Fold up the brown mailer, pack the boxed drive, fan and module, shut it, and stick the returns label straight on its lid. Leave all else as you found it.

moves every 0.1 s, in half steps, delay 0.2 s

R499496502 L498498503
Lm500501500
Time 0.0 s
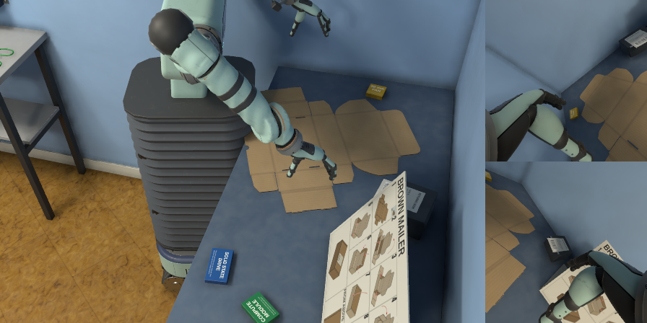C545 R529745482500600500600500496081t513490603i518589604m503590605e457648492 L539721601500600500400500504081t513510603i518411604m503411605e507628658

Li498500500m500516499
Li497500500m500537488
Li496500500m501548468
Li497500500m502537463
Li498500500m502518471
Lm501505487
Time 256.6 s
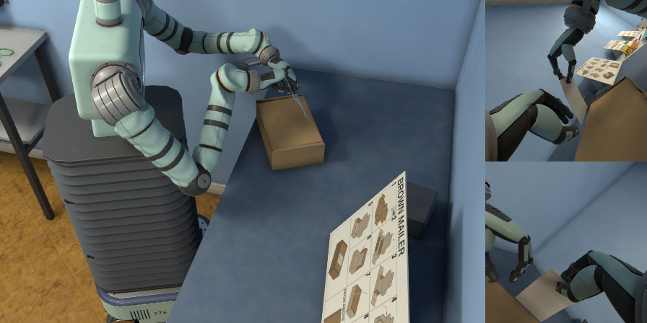C545 R524747569562578511577437513000t513534603i517542604m504543604e455766502 L524763588537576447457564563014t513474604i517447606m503447605e437760661

R493516502501500496500
R488534506500500493500
R488538503
R486536499
R481532496500500503500e484506485
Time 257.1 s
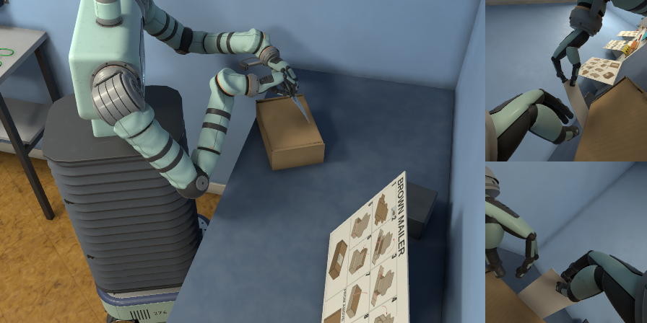C545 R524750569564576511575436513000t513534603i517542604m504543604e453767500 L524763588537576447457564563014t513474604i517447606m503447605e437760661

R476526495t502513495
R476524495
R476524495500500503500
R478524496i500492497
R480524497
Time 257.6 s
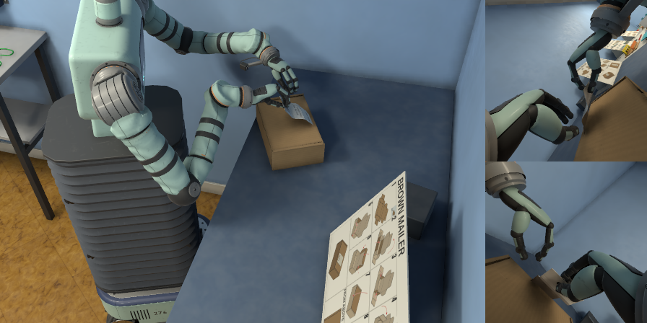C545 R519760569564576511575436513000t512534603i517542604m504543604e447770496 L524763588537576447457564563014t513474604i517447606m503447605e437760661

R481524496499500502500
R484524495
R485526496e491502488
R487524498e494500488 L498500496
R491512498 L499512482
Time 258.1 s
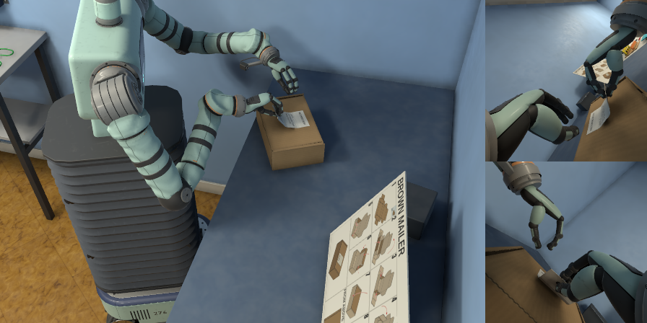C545 R513768568562578510576437513000t513534604i519541605m504543604e441772494 L524763588537576447457564563014t513474604i517447606m503447605e437760661

L500524467
L503528462
R498498499 L503528462
L502524467
L500518473
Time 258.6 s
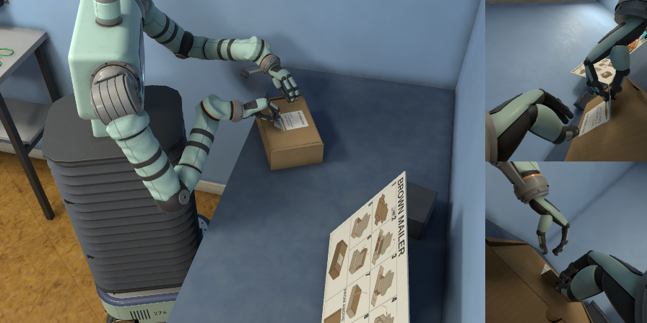C545 R511772568562578510576437513000t513533604i519542605m504543604e440772492 L525768582537576447457565563014t513474604i517447606m503447605e438762656

L500514480
L500512483
L501510488
Rt502513495i498491496 Lt500506502
Lt500509503
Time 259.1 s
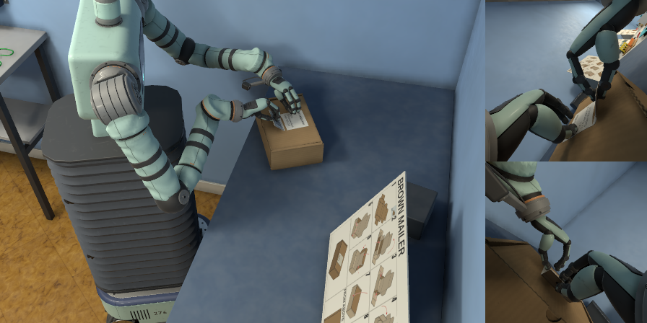C545 R511772567562578510576437513000t513533604i519542605m504543604e440772492 L526773575537576447457565563009t513469603i517447606m503447605e439764650

Lt500511503
Rt501510496i499493497m500497499 Lt500512503
R500496500t500504499i500498499m500499500 L500504497t500513503
R500492500t500499500i500501500m500501500 L500506497t500515503
R498490499t500499500i500502500m500502500 Lt500516504
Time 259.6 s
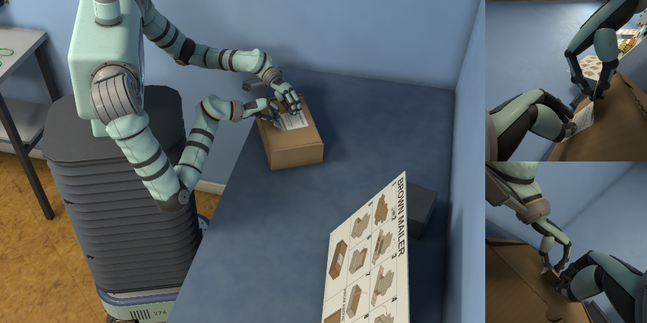C545 R511772567562578510576437513000t513533604i518541605m504542604e440772492 L526773575537576447457565563008t513467603i517447606m503447605e439764650

R498490499t500498500i500502500m500503500 Lt500517504
R497490498t500498500i500503500m500503500 Lt500519504
R490488497t500495499i500508500m500507500 Lt499520503
R472484494499500504500t500488500i500514501m500513501 Lt499521503
R462478491500500507500t500485499i500515501m500513501 L498508499t497522503
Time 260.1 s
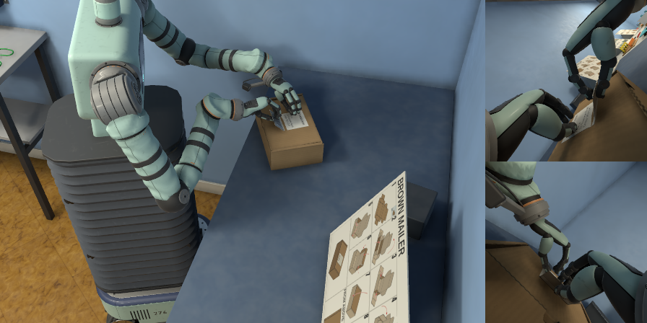C545 R512771568562578510577437513002t513529605i519544605m504545604e440772493 L526773575537576447457565563008t513468603i517447606m503447605e439764650

R498462493500500507500t499486499i499511501m500510501 Lt492523503
R544450498t498490498e546488519 Lt490524503
R578462496m499502500e566478512 Lt489525502
R598482493499500502500t496501499e568470503 Lt487526502
R604498498t495507499e568466503 Lt487527502
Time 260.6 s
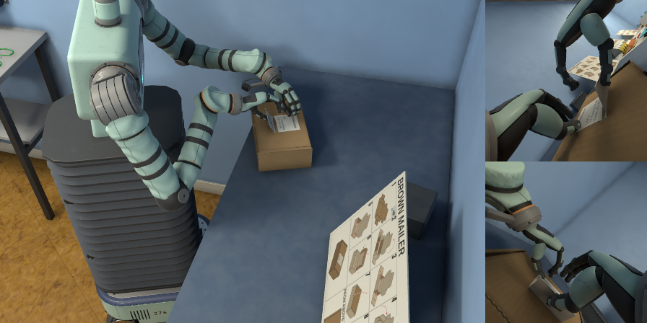C545 R512764566559580510579441513038t515509604i518560606m504560605e442772495 L525773574537576446457565562009t520469604i517447606m503447605e439764650

R597508500t495511499e560466503 Lt491529502
R567526500t496514499e537478500 L496508502502500501500t496530502
R532542501t499512500 Lt500531502
R497530500t501505501 L497510500t502531502
R472510497t501502501 Lt504532502
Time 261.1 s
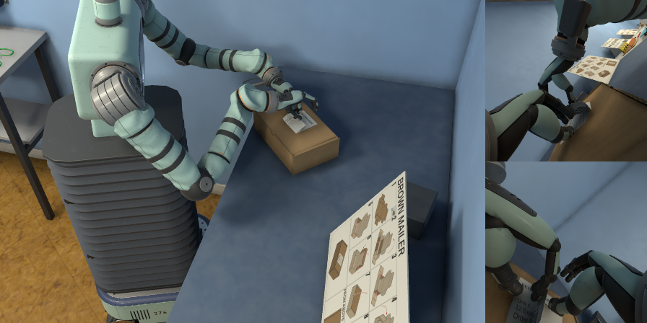C545 R536766566558581509580441513038t511510603i518560606m503560605e457764496 L526773575537576447457565563009t506469603i517448605m503447605e439764650

R462502494t501497501 Lt506533502
R460500493t501492502 Lt507533501
R459500494t502488503 Lt505533501
R459502494t502485503e477512488 Lt503532501
R459502494t503483502e477510488 Lt498530501
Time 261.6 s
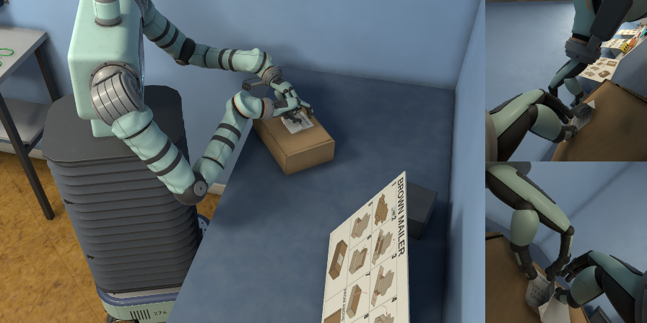C545 R531771565558581510580441514020t511527602i518560606m503560605e452767494 L526772575537576447457565563012t512472604i517447606m503447605e439764650

R458502496t504481502
R458500496t504478502 Lt493527501
R458502493t504476502 Lt490527501
R458504493t503474502 Lt486526501
R459502494t502472501 Lt483525501
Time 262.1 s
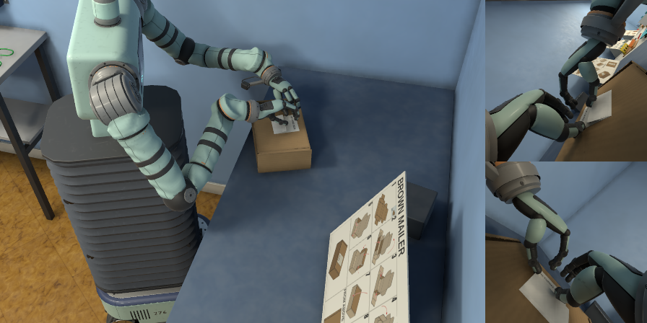C545 R522771564559580510579441514020t512527603i518560606m503560605e445770491 L525772575536576446456565562016t525476604i517447606m503447605e439764650

R471502496t499470501 Lt481525501
Rt497469500 Lt479525501
Rt496470499 Lt478525501
R494500498t495469499 Lt477525501
R494496495t495469498 L502508504t477525500
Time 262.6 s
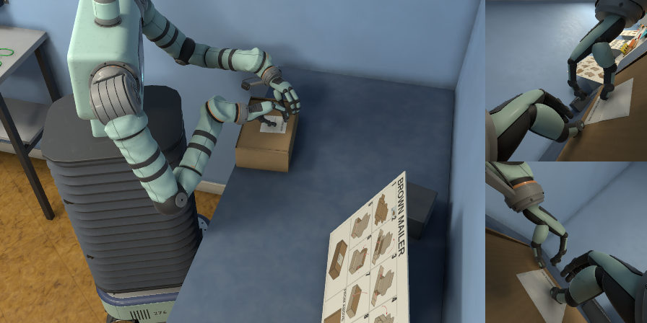C545 R514771563559580510579440513025t517523604i518560606m503560605e440772490 L525772575536576446456565562014t525474603i517447606m503447605e439764650

R496472482t495469498e506494485 L500482517t475524500
R498446463t494471497e511490476 L496456535t477523499
R506446445t491480497 L492450554
R514458431t495493498 L491456568t504495501
R516464425t499516502 L492464574t515483502
